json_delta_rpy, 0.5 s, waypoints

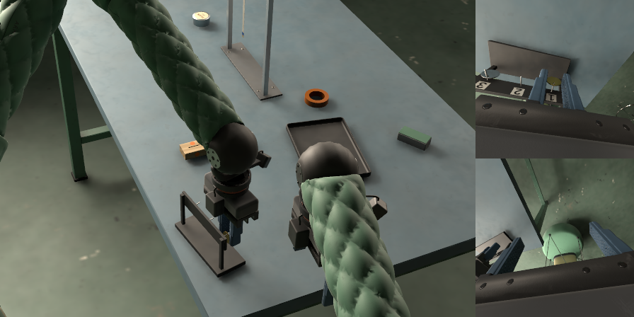R 636 -44 194, 0 0 -100, 0 -100 0, 110. L 572 183 70, 0 0 -100, 27 -96 0, 24. Camera 230 -788 1152, 26 71 -66, 95 -32 2

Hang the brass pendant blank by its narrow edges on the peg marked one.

{"right": {"position": {"x": -0.1, "y": -0.2, "z": -0.2}}, "left": {"position": {"x": -8.7, "y": -2.1, "z": -1.4}, "grip": 0.17}}
